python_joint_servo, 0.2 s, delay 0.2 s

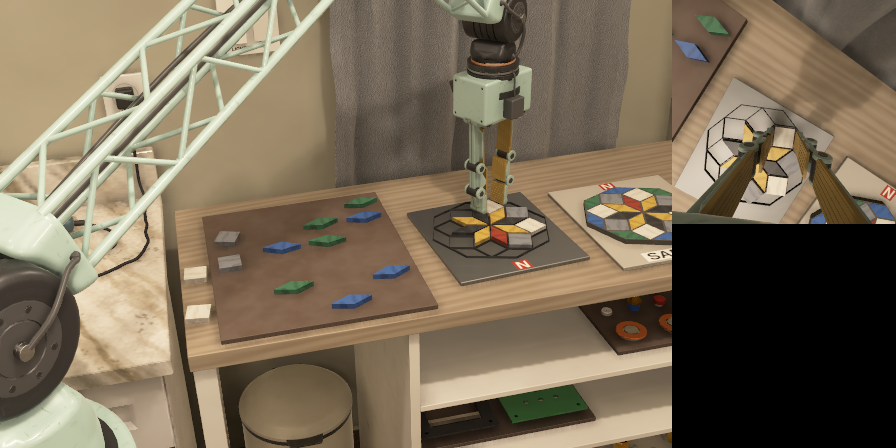R joints -20 63 62 0 55 -74, 981 344 43, 0 0 -100, 100 7 0, 42. Torso joints 151. Camera -43 -733 792, 47 74 -48, 83 -56 -6
arm.servo_j([-0.347, 1.101, 1.075, 0.002, 0.967, -1.297])
arm.gripper.move(0.042)
torso.move(0.151)

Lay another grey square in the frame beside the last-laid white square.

arm.servo_j([-0.347, 1.098, 1.075, 0.002, 0.970, -1.297])
arm.gripper.move(0.053)
